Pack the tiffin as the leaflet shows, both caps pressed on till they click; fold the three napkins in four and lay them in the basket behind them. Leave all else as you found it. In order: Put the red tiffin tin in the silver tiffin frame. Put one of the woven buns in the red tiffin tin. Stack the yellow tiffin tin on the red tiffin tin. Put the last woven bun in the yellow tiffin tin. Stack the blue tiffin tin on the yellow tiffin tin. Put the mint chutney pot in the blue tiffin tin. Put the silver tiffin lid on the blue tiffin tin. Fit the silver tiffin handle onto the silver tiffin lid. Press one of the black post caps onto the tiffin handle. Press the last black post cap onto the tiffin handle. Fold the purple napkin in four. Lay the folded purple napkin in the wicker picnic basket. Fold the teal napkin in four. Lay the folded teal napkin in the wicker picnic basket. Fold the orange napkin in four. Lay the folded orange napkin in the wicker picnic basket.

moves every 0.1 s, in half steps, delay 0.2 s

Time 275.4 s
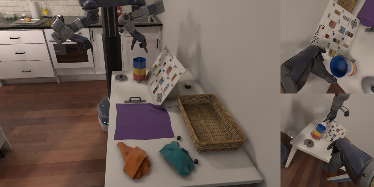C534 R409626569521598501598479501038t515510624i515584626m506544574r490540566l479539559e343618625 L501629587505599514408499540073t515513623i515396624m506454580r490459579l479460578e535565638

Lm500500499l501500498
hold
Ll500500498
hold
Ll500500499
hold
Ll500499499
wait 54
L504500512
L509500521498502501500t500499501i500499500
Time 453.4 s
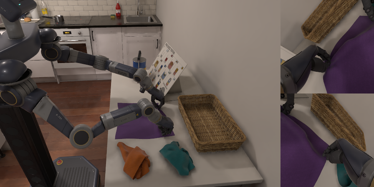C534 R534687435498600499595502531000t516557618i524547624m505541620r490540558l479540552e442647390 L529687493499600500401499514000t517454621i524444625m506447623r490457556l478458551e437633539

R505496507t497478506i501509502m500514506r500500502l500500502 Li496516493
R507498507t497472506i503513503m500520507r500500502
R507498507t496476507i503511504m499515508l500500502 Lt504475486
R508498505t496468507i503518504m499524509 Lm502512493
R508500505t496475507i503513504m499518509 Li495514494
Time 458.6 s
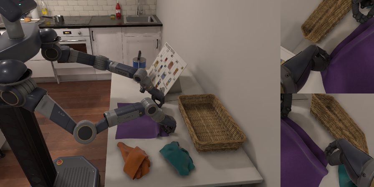C534 R538688439499600500595501531000t516550619i522557623m506553621r490540562l479540556e445645394 L530687493499600499401499514000t515451621i524446625m502449623r490457556l478458551e437633539

Ri502506502r500500502l501500501 L498500500
Ri501506502
Rm500502501
Rt500498500
Ri501505501m500501500
hold
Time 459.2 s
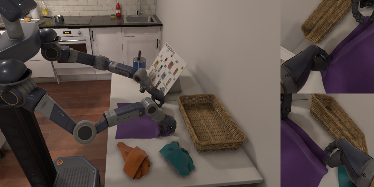C534 R538687438499600500595500531013t515533624i524560626m506561626r490540566l479539559e445645394 L529687493499600500401499514000t515451621i524446625m502449623r490457556l478458551e437633539

Rm500500499
Ri500505501m500499500
Rm500500501
Rm500500501
R498504500t500498500i500507500m500503500
R500504500
Rt500496500i501508500m500505500
R502504502t500496500i501508500m500506500
Rt500493500i501509500m500508500
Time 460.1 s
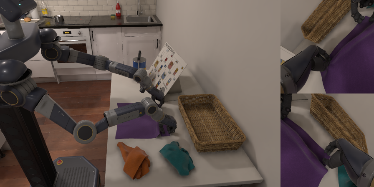C534 R539687439499600500595501531018t515531624i523565625m506563625r490540566l479539559e445645394 L529687493499600499401499514000t515451621i524446625m502449623r490457556l478458551e437633539

R502502500t500492501i500508501m500508501
R502502500t500489501i500509501m500509501
R502502502t500491501m500503500
Rt500490500i500509500m500502500
R502504502t500492500
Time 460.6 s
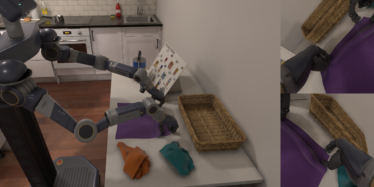C534 R540687439499600500595501531035t515523624i524573625m506574625r490540566l479539559e446644395 L529687493499600499401499514000t515451621i524446625m502449623r490457556l478458551e437633539

Rt500491499i500508500m500502500
R502502502m500503500
Ri500499500m500504500
R500502500t500501500m500504500
R500502500t500505501i500497501
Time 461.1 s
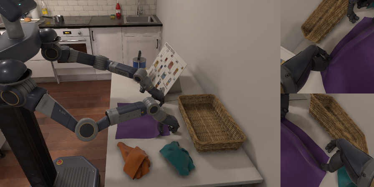C534 R541687439499600500595501531051t515512624i523581625m506575625r490540566l479539559e446643396 L529687493499600499401499514000t515451621i524446625m502449623r490457556l478458551e437633539

Ri500497501m500502501
Ri500497500
Rt500502500i500497500m500499500
Ri500497500m500498500
Rt500502500i500499500
hold
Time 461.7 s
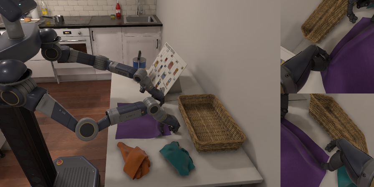C534 R541687439500600500595500531047t515516625i524577626m506578625r490540566l479539559e446643396 L529687493499600499401499514000t515451621i524446625m502449623r490457556l478458551e437633539

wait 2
R494502499500500498500
R494502499500500496500
R494500499501500494500
R494502499503500494500
R494502499
hold
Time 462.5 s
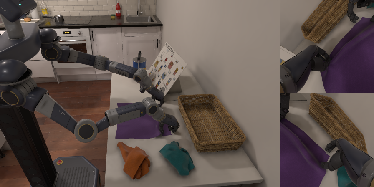C534 R541687439502600500595498531044t515518624i524576626m506577625r490540566l479539559e445644395 L529687493499600499401499514000t515451621i524446625m502450623r490457556l478458551e437633539

Rt500498500
hold
hold
Rt501497500
R498506500
Rt501497500
R496508500
Rt501497501
R496508500
hold
hold
R496508500t501496501
hold
Rt501496500
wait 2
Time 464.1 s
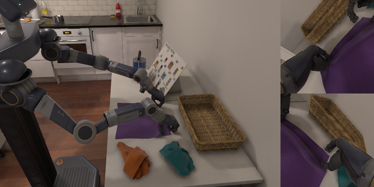C534 R541687439503600501595497531044t515518624i524576626m506577625r490540566l479539559e445645395 L529687493499600499401499514000t515451621i524446625m502450623r490457556l478458551e437633539

hold
R496508500498500504500t501496501
hold
hold
Rt501496500
hold
R496510500
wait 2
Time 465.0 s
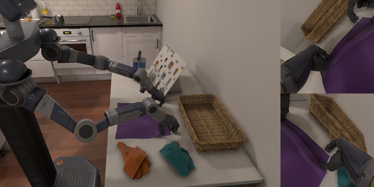C534 R541687439502600500595498531045t515516624i524576626m506577625r490540566l479539559e445644395 L529687493499600499401499514000t515451621i524446625m502450623r490457556l478458551e437633539

hold
Rt501498501
Rt500501501i500498500m500499500
Rt500508499i500495499m500495499r500500499l500500499
Rt500503500i500498500m500498500r500501500l500500501
Rt501510499i500496500m500495499r500500498l500500499
Rt500501500i500500501m500499500r500500501l500500501
R498508500t501508499i500496499m500496499r500500499l500500499
Rt500501500i500499499m500500501r500500501l500500501
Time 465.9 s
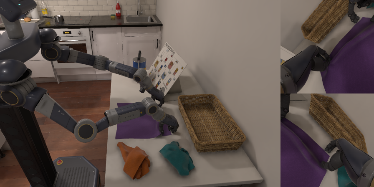C534 R540687439501600500595499531037t515520624i524572625m506572625r490540565l479539559e445644395 L529687493499600499401499514000t515451621i524446625m502450623r490457556l478458551e437633539

Rt501507499i500496499m500497499r500500499l500500499
R496506500t502519496i499491499m500492498r500500498l500500498
Rt503530491i498485497m500486495r500500497l501500497
Rt503529489i498485495m499486495r500500497
R498504500t501515494i499490497m499491497r500500497l501501498
R498504500t500502501i500495500m500497501r500500497l501501498
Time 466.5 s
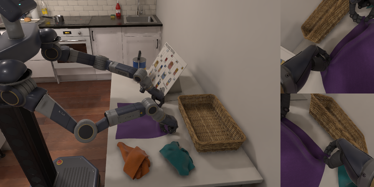C534 R540688439501600500595499531001t517544618i522559623m506560621r490540563l479539557e445644395 L530687493499600499401499514000t515451621i524446625m502450623r490457556l478458551e437633539

Rt499496503i500498501m501501502r500500497l500500498
R496506500t499494503i501499501m501501502r500500497l500500498
R496508500t499494503l500500498
Rt499495502m500501501
Rt499492503i500504502m500503502r500500502l500500502
Rt499488503i501508502m500506502r500500506l500499506
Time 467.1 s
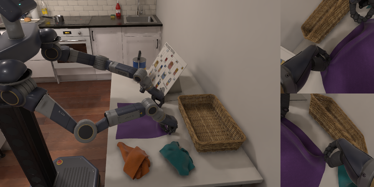C534 R541688439502600500595498531001t516542621i523556624m506558623r491540558l479540553e445644395 L529687493499600499401499514000t515451621i524446625m502450623r490457556l478458551e437633539

Rt499487503i501509502m500507502
Rt499487503i501509501m500507501
Rt500487503i501507501m500506501r500500502l500500502
R496508500t500487503i500506501r500500502
Rt500487502i500502500m500503501
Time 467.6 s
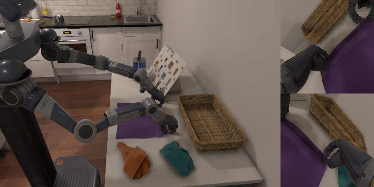C534 R541688439502600500595498531015t515535623i524565625m506565625r491540564l479539559e445644395 L529687493499600499401499514000t515451621i524446625m502450623r490457556l478458551e437633539

Rt500498501i500498500m500499500
Rt500507499i499494499m500496499r499501499l501500499
R494510497t500500501i500498499m500498499r499500500l501500500
Rt501508498i499495498m500495498r500500499l500500499
Rt500499501i500498501m500498501r500500501l500500501
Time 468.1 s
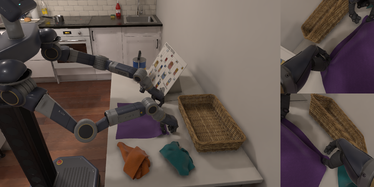C534 R540687439502600500595498531017t515532624i523564625m506565625r490540565l479539559e445644395 L529687493499600499401499514000t515451621i524445625m502450623r490457556l478458551e437633539

R498508500t500504499i500499500m500498500l500500499
Rt501513496i499494499m500494498r500501498l500500498
Rt500499501i500499500m500499500r500500501l501500500
Rt500502500i500497500m500498500r500500499l500500499
R496506498t500504499i500496499m500496499r500500497l501500498
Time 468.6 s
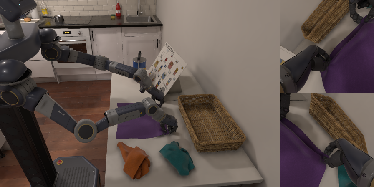C534 R540688439502600500595498531004t516541622i523560624m506560624r490541565l478539558e445644395 L529687493499600499401499514000t515451621i524446625m502450623r490457556l478458551e437633539

R496508498t500502499i500497499m500496499r500500497
Rt500499500i500498500m500498500r500500497l501501497
R496508500t500498501r500500497
Rl500500498
Rt500505499i500497499m500497499r500500497l500500498
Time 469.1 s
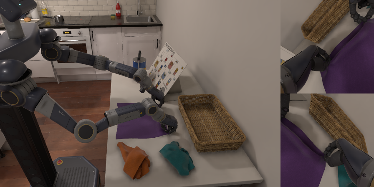C534 R541688439502600500595498531000t516542621i523557624m506558624r490540562l479540555e445644395 L529687493499600499401499514000t515451621i524445625m502450623r490457556l478458551e437633539

Rt501511496i499494498m499494497r500501498
R496510500t502519491i498489496m499490495r500501498l500501498
R496510500t502519491i498489496m499489495r500501498
Rt502520489i498488495m499488494
Rt502520489r499501498l500501499
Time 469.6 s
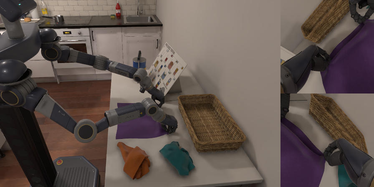C534 R541688439502600500595498531000t517547620i523554624m506556623r490541558l479540552e445644395 L529687493499600499401499514000t515451621i524446625m502450623r490457556l478458551e437633539

Rt502521489i498488495m500488494
Rr500501499
Ri497487495m501487494r500501499
Rt502522488
Ri497486494
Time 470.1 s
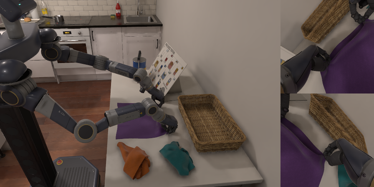C534 R541688439502600500595498531000t517547620i523554624m506555623r490542556l478542551e445644395 L529687493499600499401499514000t515451621i524445625m502450623r490457556l478458551e437633539

R496512498m497487494
Rt502523487i498485493
Rt502524487
hold
L498500500
R494508497 L498498500
R492504497 L498494500500500498500
R490498497m496487493 L496488500
R488490497 L494484499500500498500
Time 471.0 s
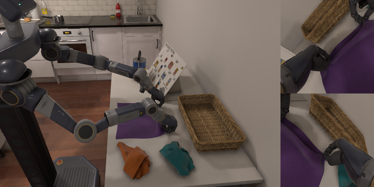C534 R540688440502600500595498531000t518546621i522554624m509553624r490543556l478542551e445644395 L529687493499600500401499514000t516451621i524445625m502450623r490457556l478458551e437633539

R488484497500502502500 L494480499500500496500
R488478499t503521488i498483493 L492480499501500494500
R486478499500500498500m502496498 L490480499501500494500
R484480497500500496500 L488482499498500496500
R484482497503500494500t504520489 L488482501498500496500
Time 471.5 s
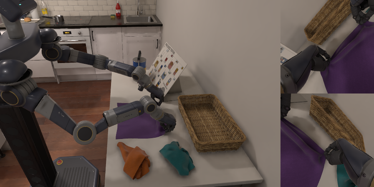C534 R538684439501600500595499530000t515551619i521556625m504544619r490543556l478542551e444645394 L528683492503600500401503515000t516450621i524445625m502450623r490457556l478458551e436633541

R484482499503500494500i499481492m500499500 L488482499499500494500
R482482498503500494500t503521488i499480492 L488484499499500494500
R484486499 L490488499500500496500
Ri501479491
R498498502t503522488m500499500 L498498500
